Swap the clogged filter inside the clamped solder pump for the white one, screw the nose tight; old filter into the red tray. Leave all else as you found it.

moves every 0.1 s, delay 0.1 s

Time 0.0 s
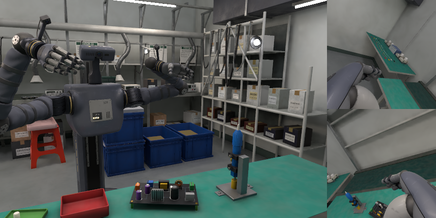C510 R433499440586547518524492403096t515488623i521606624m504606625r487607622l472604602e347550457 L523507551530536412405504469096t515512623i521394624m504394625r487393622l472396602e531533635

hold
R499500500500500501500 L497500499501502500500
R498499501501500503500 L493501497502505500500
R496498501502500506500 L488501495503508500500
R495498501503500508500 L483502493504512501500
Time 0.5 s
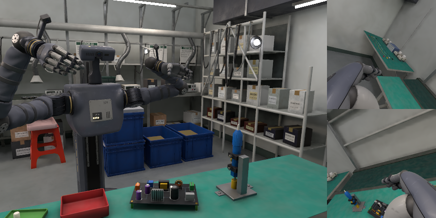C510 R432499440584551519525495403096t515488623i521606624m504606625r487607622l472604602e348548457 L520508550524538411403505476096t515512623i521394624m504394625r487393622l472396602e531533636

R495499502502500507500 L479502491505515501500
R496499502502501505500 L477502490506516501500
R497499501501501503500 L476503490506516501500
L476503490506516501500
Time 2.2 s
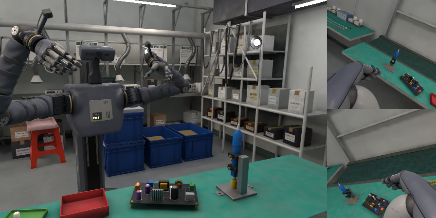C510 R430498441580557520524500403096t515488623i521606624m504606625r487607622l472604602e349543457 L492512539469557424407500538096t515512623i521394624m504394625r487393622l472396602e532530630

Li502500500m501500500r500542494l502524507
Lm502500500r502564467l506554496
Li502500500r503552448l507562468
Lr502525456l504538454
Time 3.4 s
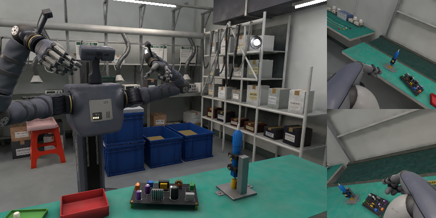C510 R430498441580557520524500403081t515488623i517606624m504562610r488564614l474578609e349543457 L492512539469557424407500538096t515512623i524395624m506394625r490460567l479461560e532530630

Ri498500500m502481468r502475456l504462454
Rl502488462
Rm500499494l500500484
Rm500500495r500501495l501500495
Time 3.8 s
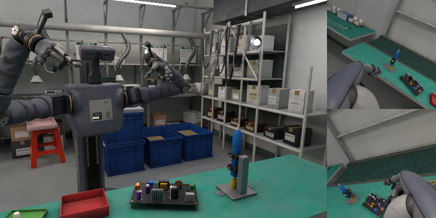C510 R430498441580557520524500403071t515488623i516605624m506543578r490539571l479539562e349543457 L492512539469557424407500538096t515512623i524395624m506394625r490460566l479461560e532530630

R500498500 L500498500
R500493500e501493500 L500493500e500493500
R500486500l500500499e501486500 L500486500e500486501
R500480500e501480500 L500480501e500480500
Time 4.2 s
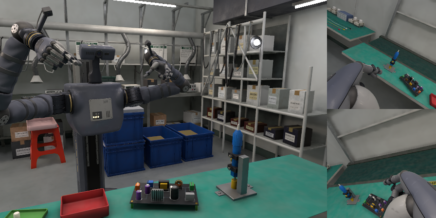C510 R430495441580557520524500403072t515488623i516605624m506543574r490540567l479539560e349540457 L492508539469557424407500538096t515512623i524395624m506394625r490460566l479461560e532527630

R500475500e502476500 L500475501e500477498
R500474500e502475500 L500474500e500476497
R500478500e501478500 L500478500e500479498
R500482500e500481500 L499482500e500481500
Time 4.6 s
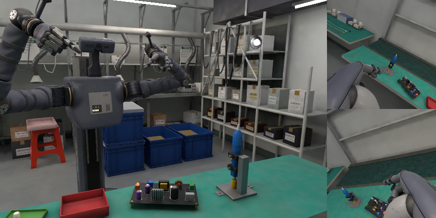C510 R430484441580557520524500403072t515488623i516605624m506543574r490540566l479539560e350530457 L492498539469557424407500538096t515512623i524395624m506394625r490460566l479461560e533517629

R500482500e499482500 L499482500e500481501
R500481500e499481500 L500481500e500481501
R500480501e500480500 L500480500e500480500
R500479501e501479500 L500479500e500480500
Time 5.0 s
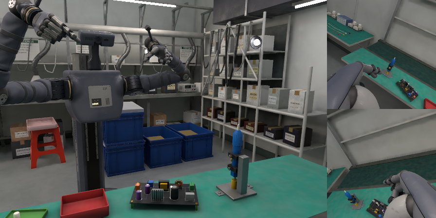C510 R431476441580557520524500403072t515488623i516605624m506543574r490540566l479539560e350521457 L492489539469557424407500538096t515512623i524395624m506394625r490460566l479461560e533508629

R500482500e500482500 L500482500e500482500
R500483500e500483500 L500483500e500483500
R500482500e500482500 L500483500e500483500
R500484500e499484500 L500484500e500484501
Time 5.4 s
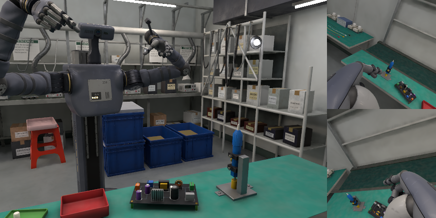C510 R431468441580557520524500403072t515488623i516605624m506543574r490540566l479539560e350513457 L492481539469557424407500538096t515512623i524395624m506394625r490460566l479461560e533500629

R500489500e497488500 L500489500e499486504
hold
hold
hold
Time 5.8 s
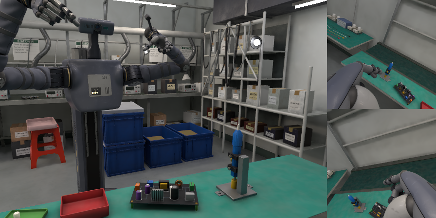C510 R431465441580557520524500403072t515488623i516605624m506543574r490540566l479539560e349510457 L492479539469557424407500538096t515512623i524395624m506394625r490460566l479461560e532497630

R500499500
hold
B501500501
B508500509
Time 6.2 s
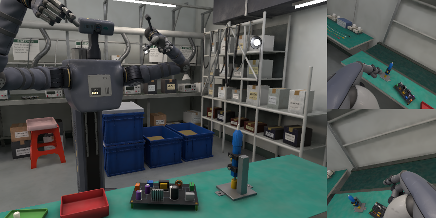C510 R431465441580557520524500403072t515488623i516605624m506543574r490540566l479539560e349510456 L492478539470557424407500537096t515512623i524395624m506394625r490460566l479461560e532497630

B520500524
L503501499 B534501541
R507503496501499501500 B545502554
R507502498 B553503562
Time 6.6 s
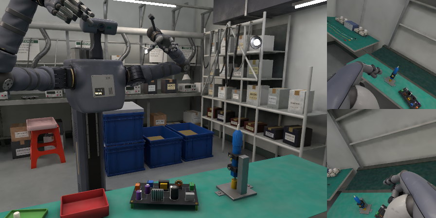C510 R455465435577557529535500406072t515488623i516605624m506543574r490540566l479539560e373510441 L504478539478557421404501527096t515512623i524395624m506394625r490460566l479461560e535497634

B557503566
B558504568
B556504567
B551503559
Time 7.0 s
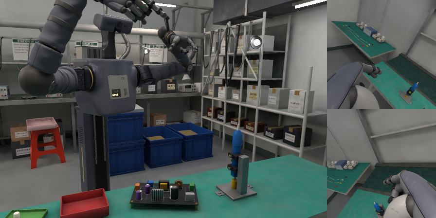C510 R502465430569557545555500416072t515488623i516605624m506543574r490540566l479539560e420510419 L529478543495558418400500506096t515512623i524395624m506394625r490460566l479461560e538497642

B543502548
B532501537
R495498501 B519501523
B507501507
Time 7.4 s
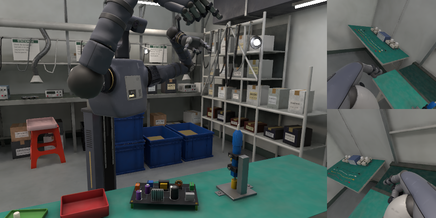C510 R530465432563558553564501423072t515488623i516605624m506543574r490540566l479539560e449510412 L543479547505558418400500494096t515512623i524395624m506394625r490460566l479461560e540497647

R494498500 L496498500 B501501492
B501501478
B502500466
R501501497500501500500 B503500455
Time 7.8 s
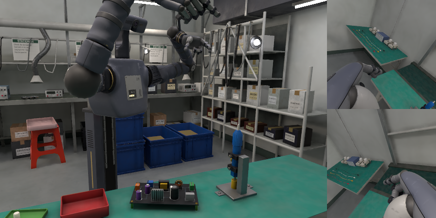C510 R522465427566557549559500420072t515488623i516605624m506543574r490540566l479539560e441510411 L542478541500557418400500500096t515512623i524395624m506394625r490460566l479461560e546497640

B504500445
B505500437
L498499499 B505500431
B505500427
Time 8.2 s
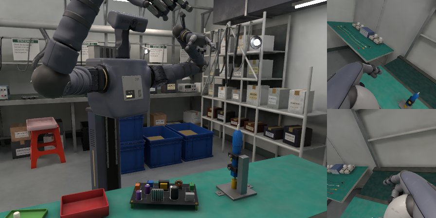C510 R499465412574557535543500410072t515488623i516605624m506543574r490540566l479539560e417510412 L540478520485557420402500519096t515512623i524395624m506394625r490460566l479461560e563497617

B505500425
R499500500 L500500500 B505500425
B505500428
B505500433
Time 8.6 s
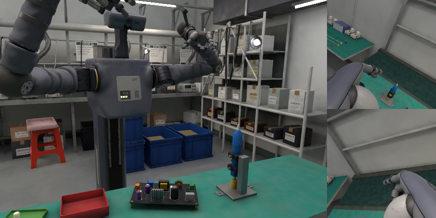C510 R469465401580557517521500402072t515488623i516605624m506543574r490540566l479539560e388510419 L533478497467557425409500540096t515512623i524395624m506394625r490460566l479461560e577496586

B505500440
B504500448
R501500501 B503500459
L500500502 B502500471
